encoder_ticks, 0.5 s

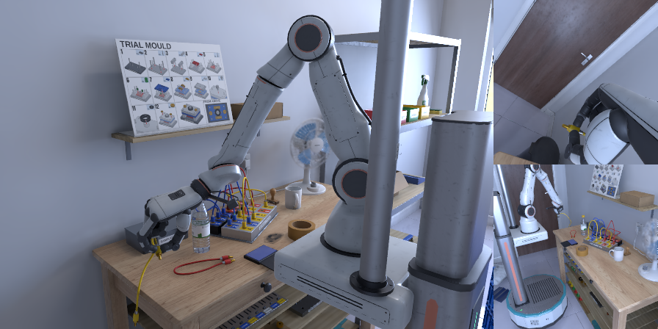R joints -24 15 136 -54 -45 33, 458 345 167, 23 26 -94, 23 92 31, 0, tips 26 51 154, 26 79 157, 9 64 89, -14 61 79, -32 59 72. Torso joints 554. Base. Camera -328 838 641, 65 -71 -25, -74 -68 0
1772,2219,3599,1438,1540,2419,0,26,51,154,26,79,157,9,64,89,-14,61,79,-32,59,72,554,0,0,2048

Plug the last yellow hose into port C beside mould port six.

1848,2193,3466,1109,1419,2576,0,30,82,134,32,52,139,9,64,89,-14,61,80,-31,59,72,554,0,0,2048
